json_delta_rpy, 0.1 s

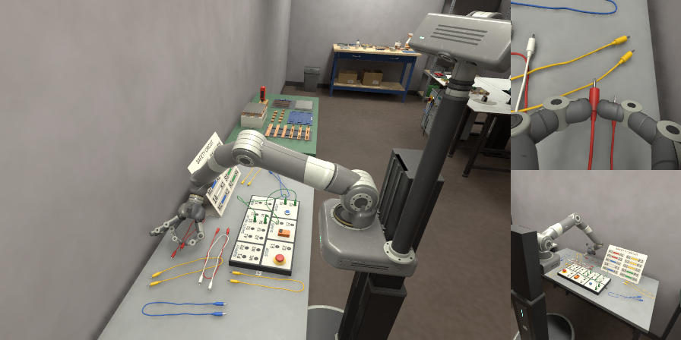R 698 7 930, 13 70 -70, 99 -2 16, 4, tips 0 -17 158, 30 125 157, 0 11 161, -30 126 155. Base. Camera 303 886 1844, 10 -85 -51, -99 -13 2

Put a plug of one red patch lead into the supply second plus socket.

{"arm": {"position": {"x": -16.6, "y": -4.0, "z": 13.4}, "rotation": {"roll": -0.3, "pitch": -1.4, "yaw": 3.6}, "grip": 0.00}}
